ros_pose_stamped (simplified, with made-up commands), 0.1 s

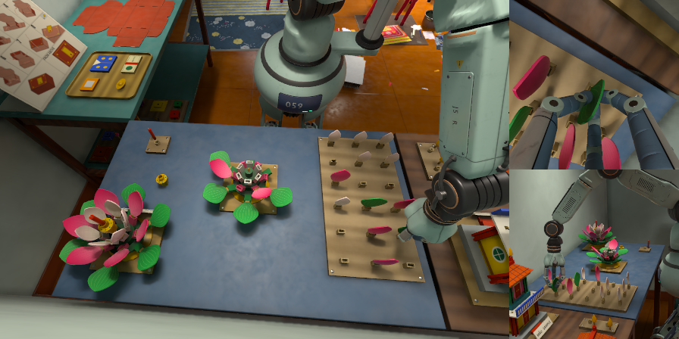R 497 267 57, 0 17 -98, 100 0 0, 6, tips 0 -11 147, 10 6 147, -9 5 147. Base. Camera 687 -99 652, -50 -5 -86, -7 100 -1
pose: {position: {x: 0.4971, y: 0.2672, z: 0.0573}, orientation: {x: -0.704, y: -0.704, z: -0.063, w: 0.061}}
gripper: {position: 0.0060}
thumb: {thumb_x: 0.0000, thumb_y: -0.0110, thumb_z: 0.1468}
index: {index_x: 0.0100, index_y: 0.0059, index_z: 0.1469}
middle: {middle_x: -0.0088, middle_y: 0.0054, middle_z: 0.1473}
base: {forward: 0.0000, left: 0.0000, turn_left: 0.000}

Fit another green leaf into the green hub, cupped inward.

pose: {position: {x: 0.4957, y: 0.2676, z: 0.0598}, orientation: {x: -0.704, y: -0.704, z: -0.062, w: 0.061}}
gripper: {position: 0.0000}
thumb: {thumb_x: 0.0000, thumb_y: -0.0085, thumb_z: 0.1463}
index: {index_x: 0.0050, index_y: 0.0029, index_z: 0.1469}
middle: {middle_x: -0.0050, middle_y: 0.0030, middle_z: 0.1472}
base: {forward: 0.0000, left: -0.0002, turn_left: 0.000}
